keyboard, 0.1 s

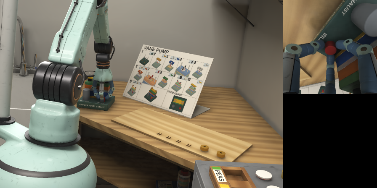R -148 506 1472, 1 100 4, 0 -4 100, 26, tips 0 -21 145, 18 12 146, -18 12 146. Base. Camera 558, 2 31 95, 100 -7 0

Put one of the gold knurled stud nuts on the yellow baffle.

> d5 r10 s4 q1 z4 thumb 0 -1 0
